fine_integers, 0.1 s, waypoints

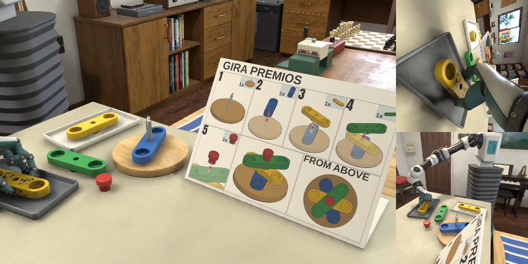R 359 -590 27, 53 -13 -84, 22 98 -1, 46, tips 15 15 124, 24 77 125, 7 76 126, -10 42 56, -22 41 51. Base. Camera 885 -1313 544, -14 89 -44, 99 15 0
35880,-58977,2694,2808,25485,-964,4603,1505,1548,12427,2404,7652,12545,677,7649,12559,-1048,4246,5622,-2187,4150,5104,0,0,0

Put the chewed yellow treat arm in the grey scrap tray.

35832,-59029,2608,2839,25504,-891,5751,1513,904,12430,2404,8390,12550,675,8388,12559,-1058,4208,5705,-2117,4061,5183,-9,28,2
